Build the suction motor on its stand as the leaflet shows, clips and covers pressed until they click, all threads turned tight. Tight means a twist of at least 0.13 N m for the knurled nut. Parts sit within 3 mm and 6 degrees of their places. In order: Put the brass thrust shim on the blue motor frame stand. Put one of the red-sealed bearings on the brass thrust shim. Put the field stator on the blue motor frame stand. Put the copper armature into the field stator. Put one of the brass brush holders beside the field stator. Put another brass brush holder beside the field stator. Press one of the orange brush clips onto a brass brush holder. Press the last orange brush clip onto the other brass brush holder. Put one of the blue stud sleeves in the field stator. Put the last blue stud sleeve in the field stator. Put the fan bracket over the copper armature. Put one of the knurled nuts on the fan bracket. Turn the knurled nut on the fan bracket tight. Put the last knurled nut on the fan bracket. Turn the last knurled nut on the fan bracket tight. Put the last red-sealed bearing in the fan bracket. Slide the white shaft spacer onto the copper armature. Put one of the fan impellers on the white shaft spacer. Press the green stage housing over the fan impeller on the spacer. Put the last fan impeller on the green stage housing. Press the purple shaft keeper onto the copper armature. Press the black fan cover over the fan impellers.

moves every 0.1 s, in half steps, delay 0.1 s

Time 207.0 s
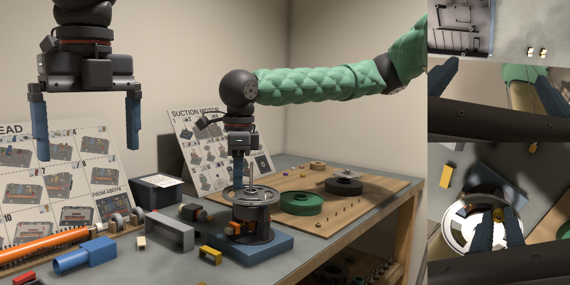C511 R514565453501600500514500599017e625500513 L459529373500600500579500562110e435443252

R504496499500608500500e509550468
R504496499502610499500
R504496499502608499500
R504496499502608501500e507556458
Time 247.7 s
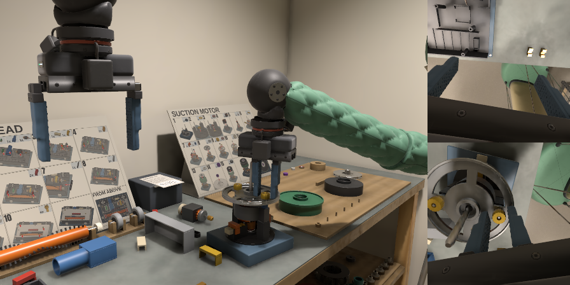C511 R528565436500600500590500457026e644551463 L459529373500600500579500562110e435443253

R502478501500448500500e475426607
R502490501498436501500e481438585
R504498499498426499500e483450563
R504498499498412499500
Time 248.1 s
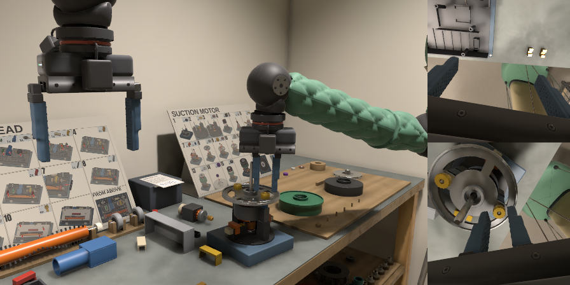C511 R527562436500600501600500494026e641538481 L459529373500600500579500562110e435443253

R504496499498400501500
R502496499498394501500e475436564
R502498499500394500500
R502496501500394500500
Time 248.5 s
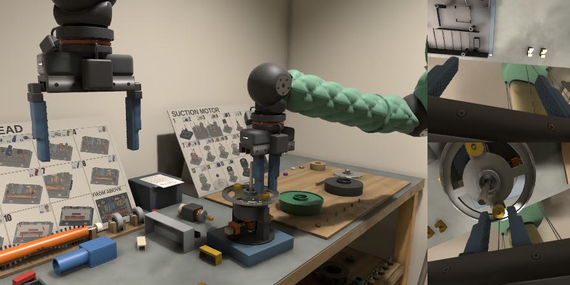C511 R527562436500600501578499562026e638527494 L459529372500600500579500562110e435443253

R504496499498392499500
R504496499498394499500e470436546
R502498499499392498500
R502496501500392500500
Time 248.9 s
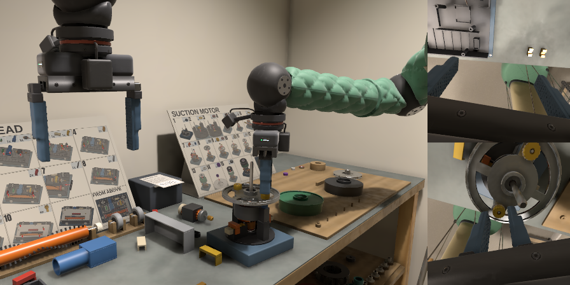C511 R528562436501600500512499599026e633514504 L459529373500600500579500562110e435443253

R504496499498394501500
R504496499498392501500
R502498499500394500500
R502498499500394500500e463438530
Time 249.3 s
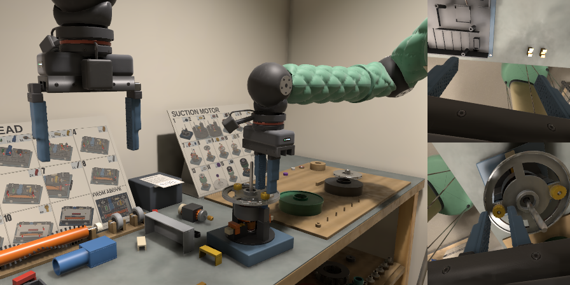C511 R528562436500600500439500579026e628502512 L459529373500600500579500562110e435443253

R502496499499394498500
R502496499499392498500
R502496499500392500500
R504496501498392501500
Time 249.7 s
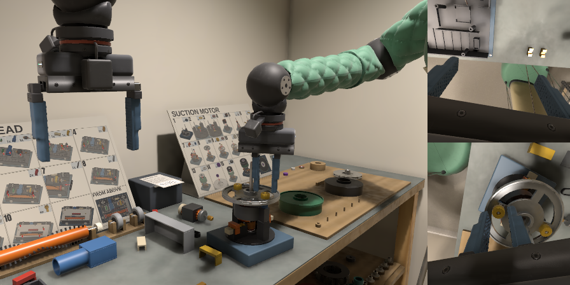C511 R527562436501600501401501513026e621489518 L459529373500600500579500562110e435443253

R504496501498394501500
R504498501500392500500
R502498499500392500500
R501496498499392498500e457438510
